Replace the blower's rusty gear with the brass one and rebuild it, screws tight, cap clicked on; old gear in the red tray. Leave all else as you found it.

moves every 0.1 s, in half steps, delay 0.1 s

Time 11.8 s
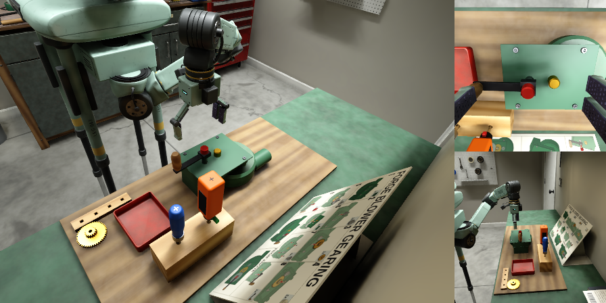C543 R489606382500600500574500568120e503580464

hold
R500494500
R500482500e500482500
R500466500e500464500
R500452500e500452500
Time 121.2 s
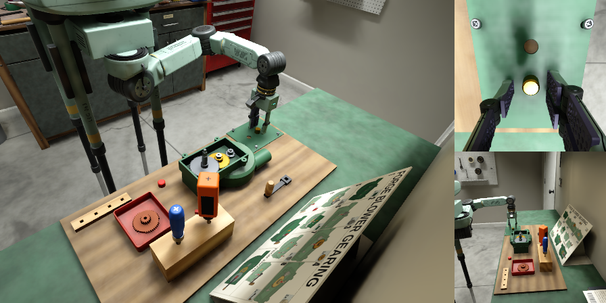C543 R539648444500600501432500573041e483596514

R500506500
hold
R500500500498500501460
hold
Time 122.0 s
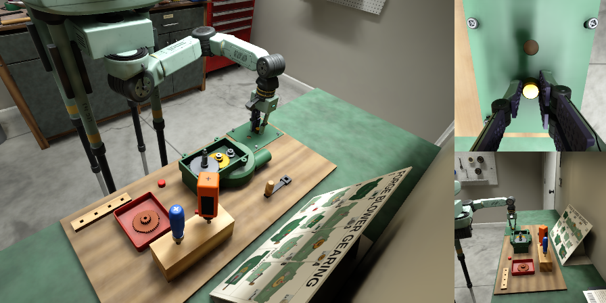C543 R539648444500600500432500573021e483597514

R500500500
hold
hold
hold
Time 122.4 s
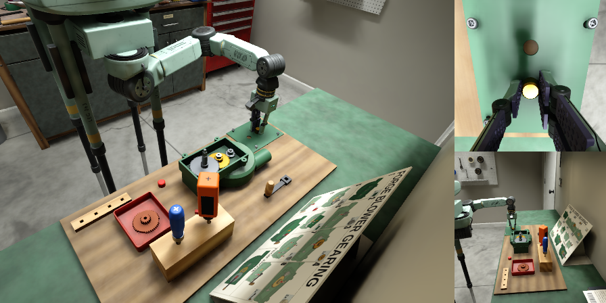C543 R539648444500600500432500573021e483597514

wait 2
R500494500
R500488500
R500478500
R499464498
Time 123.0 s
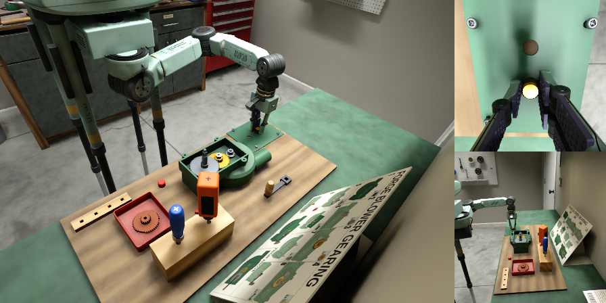C543 R539648444500600500432500573021e483596514

R493444490
R485422479
R475410462
R467408447
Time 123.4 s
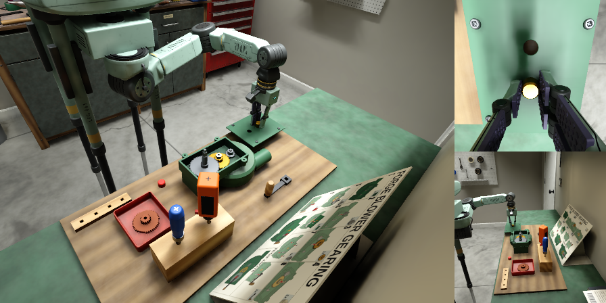C543 R537635441500600500432500573021e484589511

R459416435
R453426429499502503500
R448436420
R444444415
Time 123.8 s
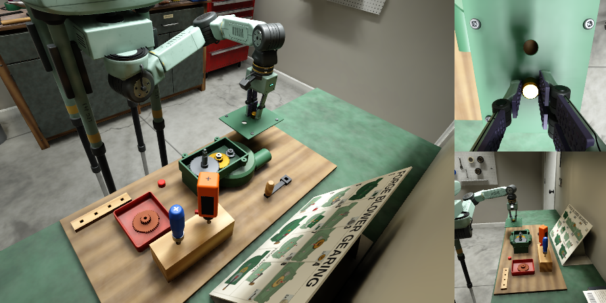C543 R529619427499600500432500574021e488579503

R443454411498500501500
R443462411
R440470408e541488437
R440478408
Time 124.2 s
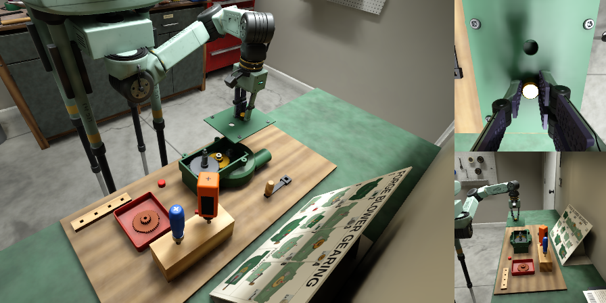C543 R517610408499600499432500573021e495572491

R440486408497500503500
R444490415
R456496432
R469498453e520502458
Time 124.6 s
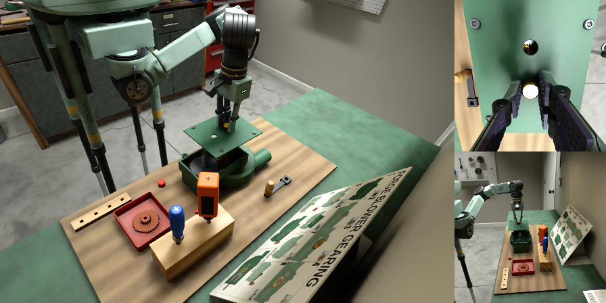C543 R506608391498600498432500573021e500569480

R485498478
hold
R500496500
hold
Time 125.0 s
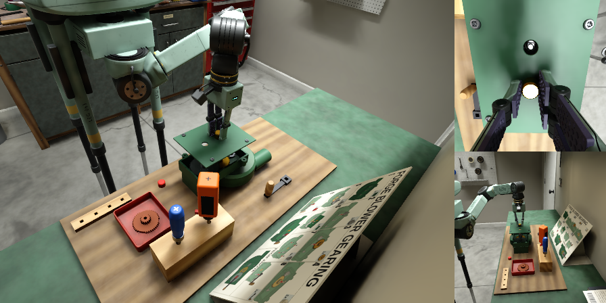C543 R501609385498600498432500573021e502569474

R502498499
R502512499502500499500
R502528499504500501500
R500544500
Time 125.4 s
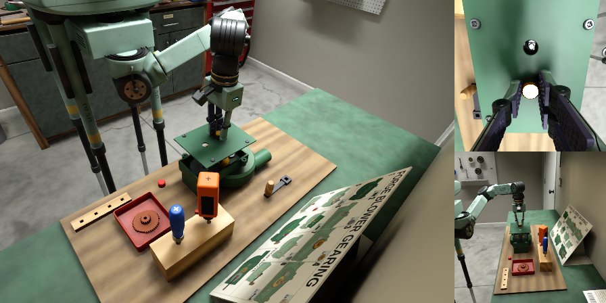C543 R502611385498600499432500573021e503570473

R500548500502500499500
R501542502
R501530502
R500520500
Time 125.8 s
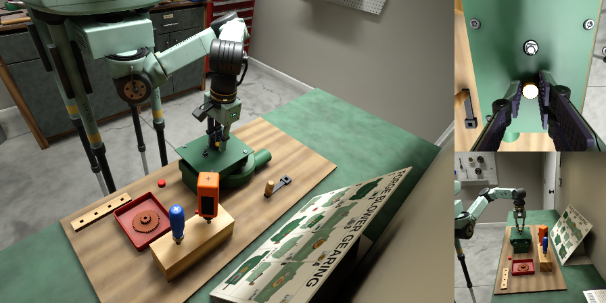C543 R502620385499600501432498573021e504573474

R500514500
R500512500
R500510500
R500504500
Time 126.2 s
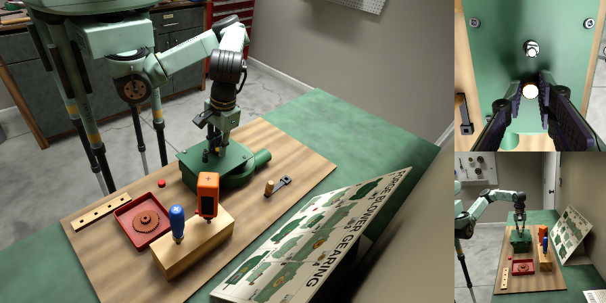C543 R502625385499600501432498574021e505575474

hold
hold
R500504500501500502519
hold
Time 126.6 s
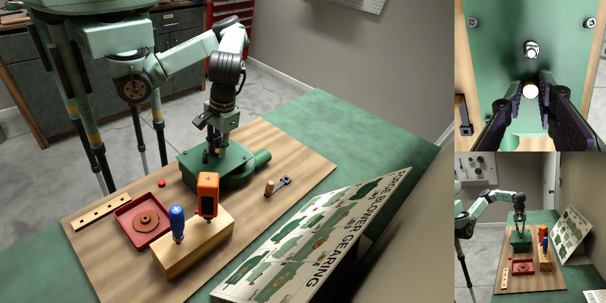C543 R502626385499600500432499574021e505575474

hold
R500500500
hold
hold
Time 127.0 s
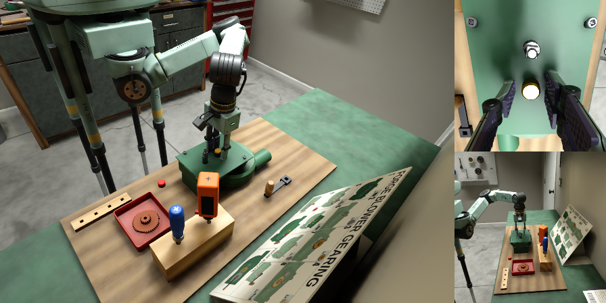C543 R502626385498600500432499574040e505576474

R497496499500500500540
R492478494500500500540
R483456486499500498540
R472436477499500498540
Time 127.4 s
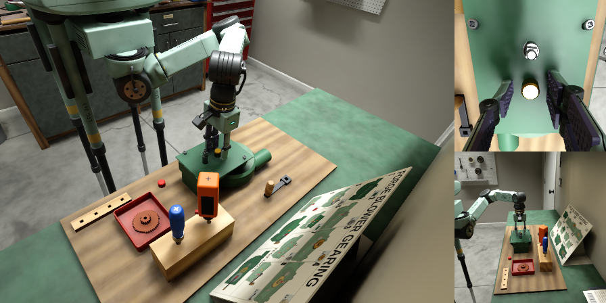C543 R501624384498600500432499574045e505575474

R465424469499500498540e505480455
R468434470499500498540e509488453
R474452477e504486465
R486474488
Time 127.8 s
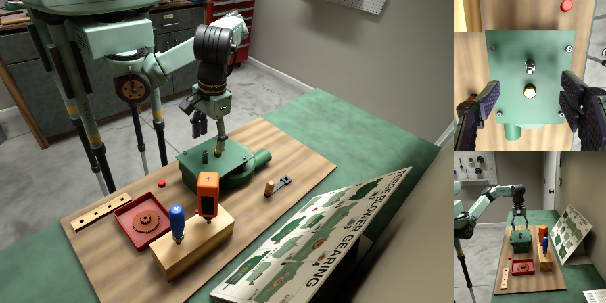C543 R495610379500600500432500574078e505570466

hold
hold
hold
R499492484500492500520
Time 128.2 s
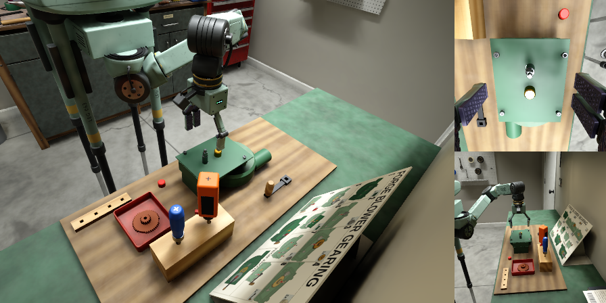C543 R493607377500600500432500574100e505568464

R498482467500482500500
R497476449500474500500e506490444
R498472440500470500500e508496431
R498472434500466500500e502492426
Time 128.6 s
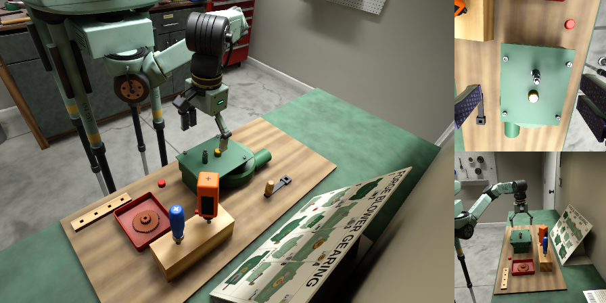C543 R493603369500600500422500563118e506566454

R498474432499466498500e502494424
R496474428499466498500e497492423
R498478427500464500500e490486428
R497480430500464500500e490496428
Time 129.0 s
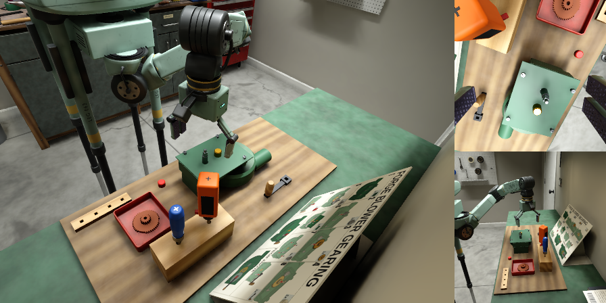C543 R493598355500600501409500542120e505563438

R497482430497466499500e490502428
R497486430497468499500e485496431
R499488435499470498500
R499492448499476498500
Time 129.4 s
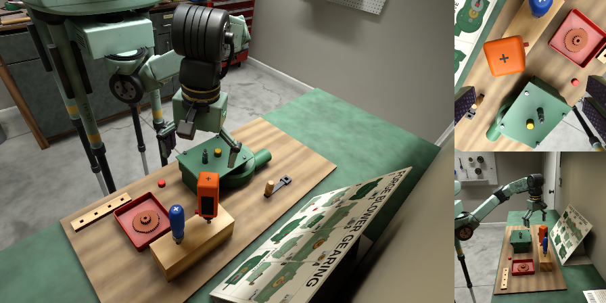C543 R492594340500600501402500518120e502562423

R499496465497484499500
R501498483498492501500
hold
hold
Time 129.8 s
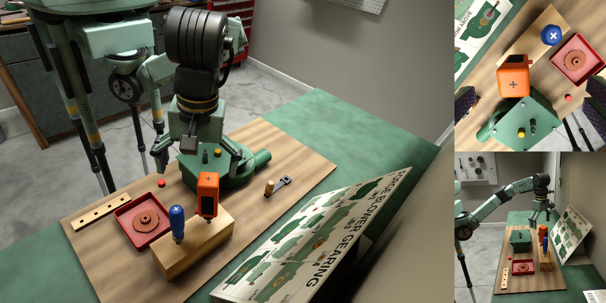C543 R492593334500600501400500508120e500562418

hold
R516522497501496496460
R530544495500494494460
R530564495501494496460
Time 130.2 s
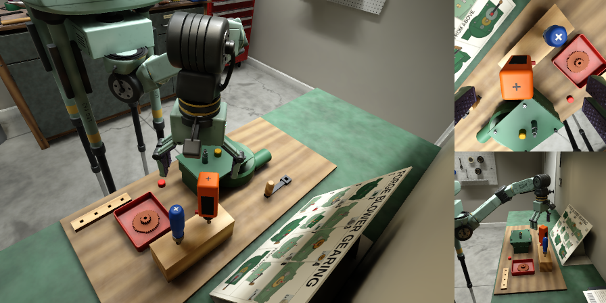C543 R494596333502600501400502506119e500562418

R520572498501496497460
R508574500500498500462
R504568501
R503552501
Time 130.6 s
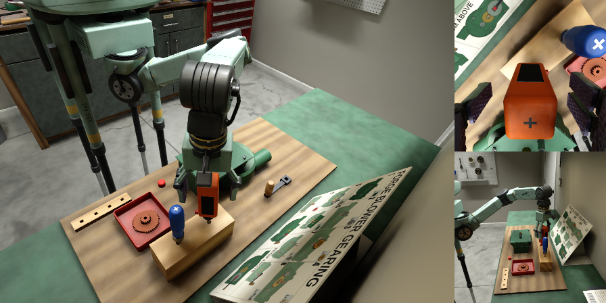C543 R498612333503600501400503503082e505569420

R501538502
R500520500
hold
R500500500
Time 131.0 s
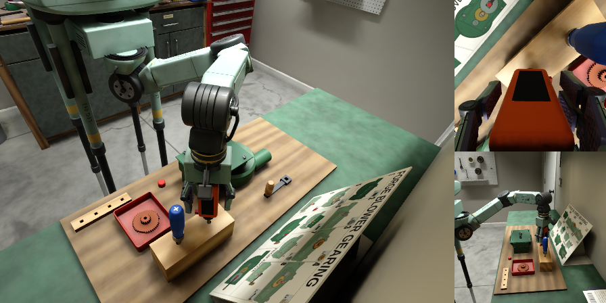C543 R498618333503600501400503503071e506572421

R500500500500500500460
R500500500500500500460
R500500500500500500460
R500500500500500500460
R500500500500500500460
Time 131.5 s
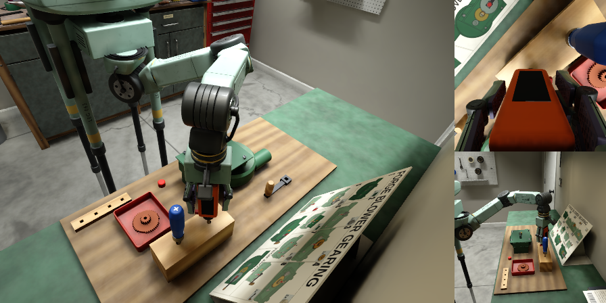C543 R498618333503600501400503503057e506572421

R500500500500500500460
R500500500500500500490
R500500500500500500490
R500500500500500500490
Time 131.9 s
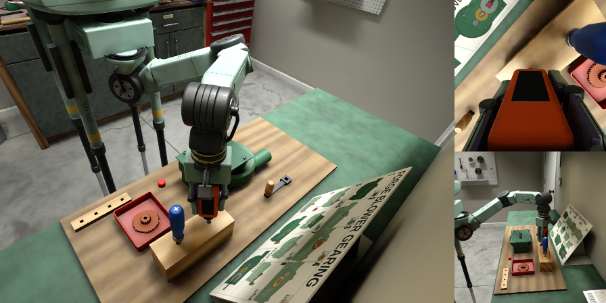C543 R498618333503600501400503503042e506572421

hold
hold
hold
R500488500
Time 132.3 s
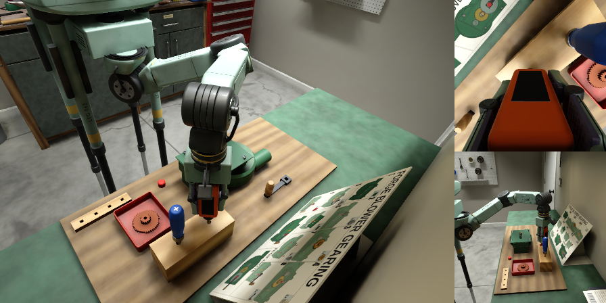C543 R498618333503600501400503503042e506572421

R498474501
R498456501
R498440501
R497426499
